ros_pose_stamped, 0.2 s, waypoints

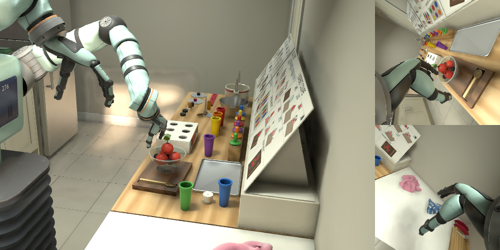R 480 -291 463, 0 0 -100, 100 0 0, 81, tips 13 -10 103, 18 89 104, 3 90 105. L 491 185 177, -21 12 -97, -30 -95 -5, 37, tips 13 -5 105, 13 -73 105, 5 -37 62. Base. Camera 795 -970 697, -16 92 -36, 98 18 3
right_pose: {position: {x: 0.4802, y: -0.2909, z: 0.4626}, orientation: {x: -0.707, y: -0.707, z: -0.001, w: 0.001}}
right_gripper: {position: 0.0806}
right_thumb: {thumb_x: 0.0126, thumb_y: -0.0104, thumb_z: 0.1033}
right_index: {index_x: 0.0178, index_y: 0.0890, index_z: 0.1043}
right_middle: {middle_x: 0.0034, middle_y: 0.0896, middle_z: 0.1053}
left_pose: {position: {x: 0.4914, y: 0.1848, z: 0.1772}, orientation: {x: -0.982, y: 0.147, z: 0.113, w: 0.045}}
left_gripper: {position: 0.0371}
left_thumb: {thumb_x: 0.0127, thumb_y: -0.0054, thumb_z: 0.1047}
left_index: {index_x: 0.0127, index_y: -0.0735, index_z: 0.1055}
left_middle: {middle_x: 0.0054, middle_y: -0.0368, middle_z: 0.0619}
base: {forward: 0.0000, left: 0.0000, turn_left: 0.000}

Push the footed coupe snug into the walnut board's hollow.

right_pose: {position: {x: 0.4805, y: -0.2913, z: 0.4623}, orientation: {x: -0.707, y: -0.707, z: 0.000, w: 0.001}}
left_pose: {position: {x: 0.4952, y: 0.2003, z: 0.1819}, orientation: {x: -0.982, y: 0.146, z: 0.115, w: 0.044}}
left_gripper: {position: 0.0372}
left_thumb: {thumb_x: 0.0127, thumb_y: -0.0069, thumb_z: 0.1047}
left_index: {index_x: 0.0127, index_y: -0.0706, index_z: 0.1055}
left_middle: {middle_x: 0.0054, middle_y: -0.0367, middle_z: 0.0613}
base: {forward: 0.0000, left: -0.0007, turn_left: 0.000}
